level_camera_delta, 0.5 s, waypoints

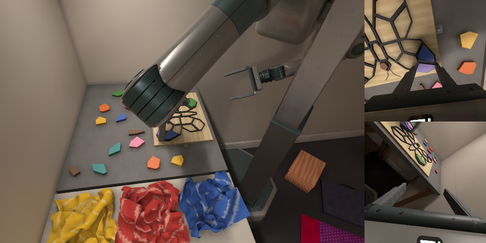R 300 634 959, -91 41 3, -27 -66 71, 128. L -63 672 622, -9 100 -1, 8 0 -100, 65. Base. Camera 691, 3 69 72, 100 -5 0

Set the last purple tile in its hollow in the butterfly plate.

R500500500501499500500 L501501500500501500515 B500500500
